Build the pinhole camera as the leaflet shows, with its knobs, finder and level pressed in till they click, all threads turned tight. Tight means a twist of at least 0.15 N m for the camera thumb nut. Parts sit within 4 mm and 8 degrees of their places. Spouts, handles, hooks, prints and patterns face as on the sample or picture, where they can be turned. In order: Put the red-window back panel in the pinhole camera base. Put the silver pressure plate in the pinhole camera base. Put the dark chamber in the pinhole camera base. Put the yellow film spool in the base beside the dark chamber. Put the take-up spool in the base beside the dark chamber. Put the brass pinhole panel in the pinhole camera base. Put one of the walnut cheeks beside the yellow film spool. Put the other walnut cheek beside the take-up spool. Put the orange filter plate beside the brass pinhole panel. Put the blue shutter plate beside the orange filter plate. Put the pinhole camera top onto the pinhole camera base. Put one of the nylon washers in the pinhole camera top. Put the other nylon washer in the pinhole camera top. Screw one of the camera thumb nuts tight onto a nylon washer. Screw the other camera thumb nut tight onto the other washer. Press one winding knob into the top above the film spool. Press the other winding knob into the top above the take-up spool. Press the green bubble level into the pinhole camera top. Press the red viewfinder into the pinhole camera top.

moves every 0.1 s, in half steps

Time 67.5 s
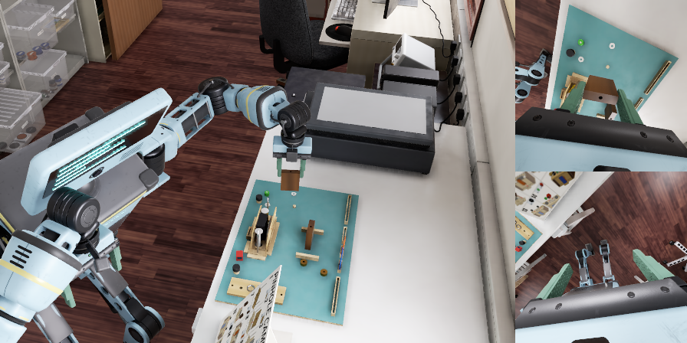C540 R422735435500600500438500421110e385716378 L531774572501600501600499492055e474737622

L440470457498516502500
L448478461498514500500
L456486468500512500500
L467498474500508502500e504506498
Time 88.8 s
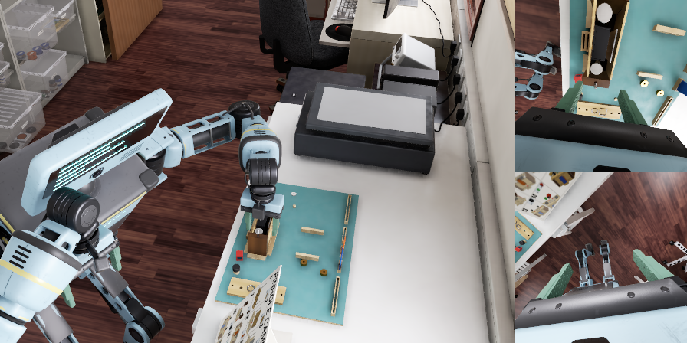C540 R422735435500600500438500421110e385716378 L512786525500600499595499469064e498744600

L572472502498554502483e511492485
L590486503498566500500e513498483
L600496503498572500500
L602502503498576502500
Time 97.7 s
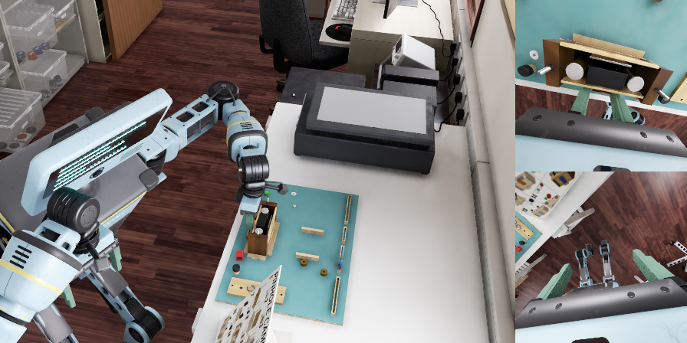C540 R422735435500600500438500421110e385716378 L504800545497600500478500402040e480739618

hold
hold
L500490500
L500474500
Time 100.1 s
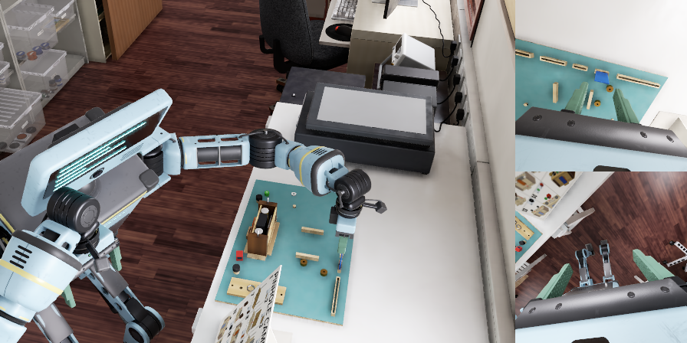C540 R422735435500600500438500421110e385716378 L567788514499600500480500402047e513746567

L508508498
L502504498
hold
hold
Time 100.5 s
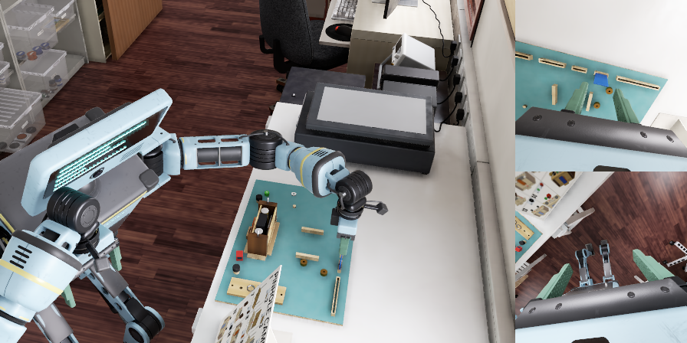C540 R422735435500600500438500421110e385716378 L567789514499600500480500402047e513746566

hold
hold
L500514500500502498500
L500528500
L500532500
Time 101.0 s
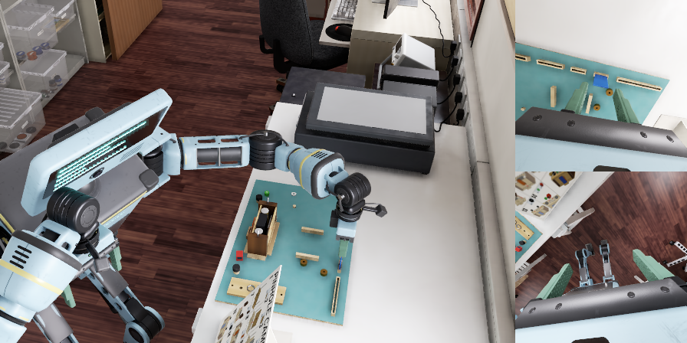C540 R422735435500600500438500421110e385716378 L567792514500600500479500402047e513747567

L500530500
L500522500
L500516502
hold
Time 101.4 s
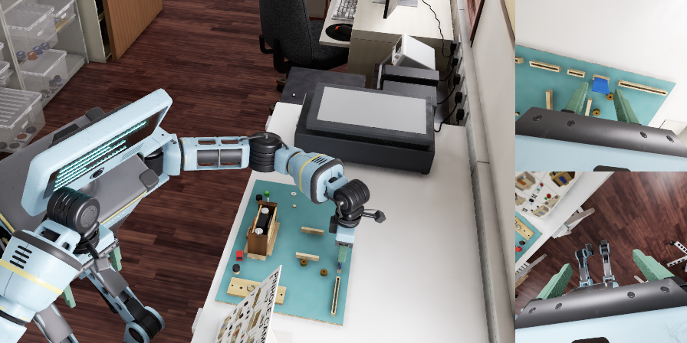C540 R422735435500600500438500421110e385716378 L567797514500600500479500402047e512749567

L500502500
L500500498498500500478
hold
hold
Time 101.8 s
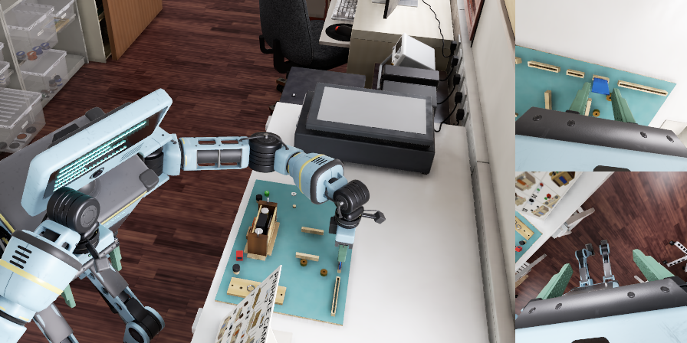C540 R422735435500600500438500421110e385716378 L567797514500600499479499402031e512749567

hold
hold
hold
L500486500500500500493
L500472502500500500504
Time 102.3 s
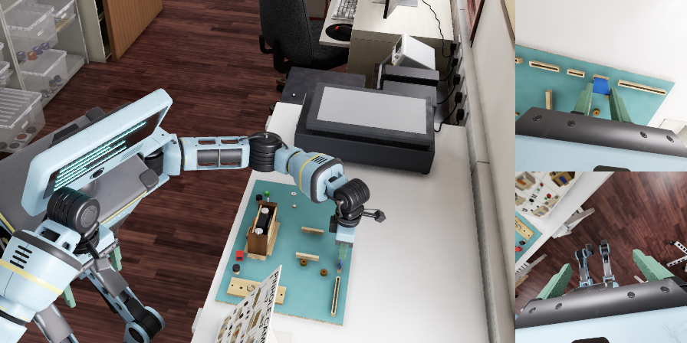C540 R422735435500600500438500421110e385716378 L568795514500600499479499402030e512749567

L488460507
L473458513
L455458522
L436460531502500502500
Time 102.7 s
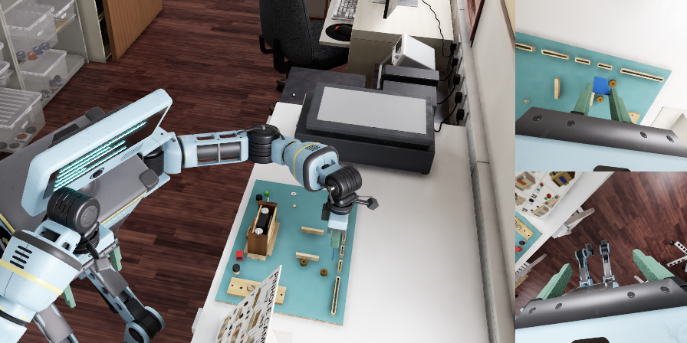C540 R422735435500600500438500421110e385716378 L560786517501600499479499402030e511746573

L422462538
L416464540
L414468542500500504500
L414470544
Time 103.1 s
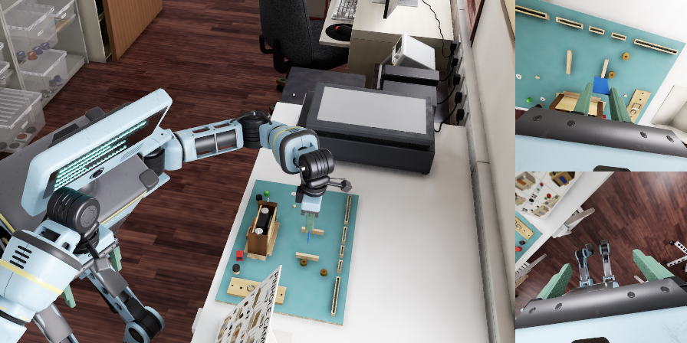C540 R422735435500600500438500421110e385716378 L542778526500600500479500402030e505744588

L412472543
L412476543
L410480543
L410486543502500504500
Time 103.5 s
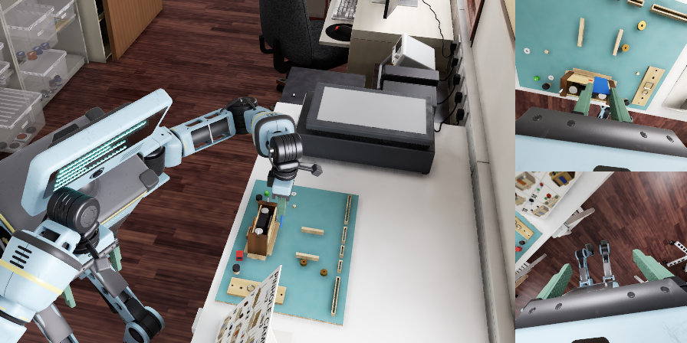C540 R422735435500600500438500421110e385716378 L523773535500600500479500402030e497741602

L412494541
L416500540
L424512536
L436524531
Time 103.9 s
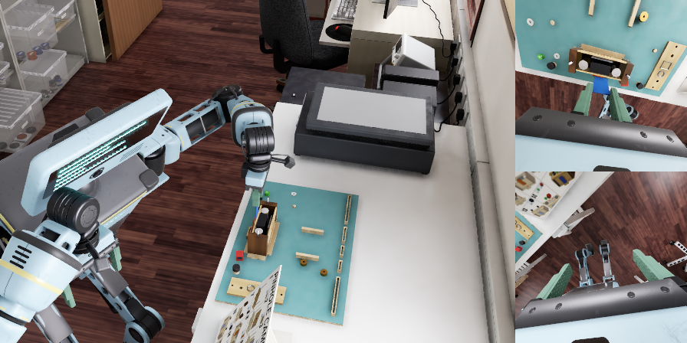C540 R422735435500600500438500421110e385716378 L506774543499600501479501402030e486738613

L455540522
L473554513
L488558505500502502500e485504513
L498552502
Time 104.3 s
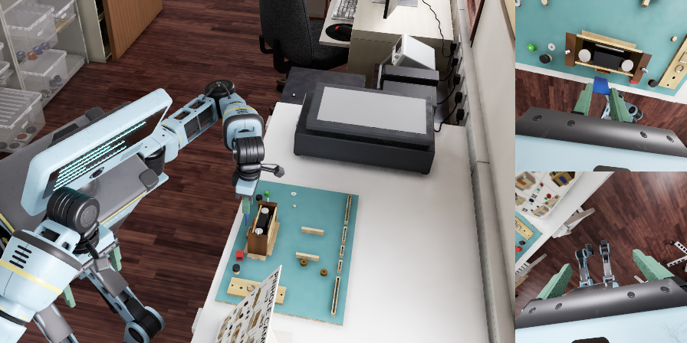C540 R422735435500600500438500421110e385716378 L501786546498600501478500402030e479737619

L504542498
L506532498
L508516498
L510506499
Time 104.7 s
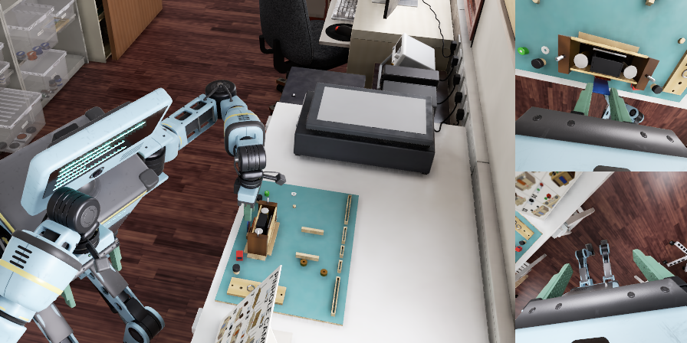C540 R422735435500600500438500421110e385716378 L502791546498600501478500402030e479738618

hold
L502500498
hold
hold
hold
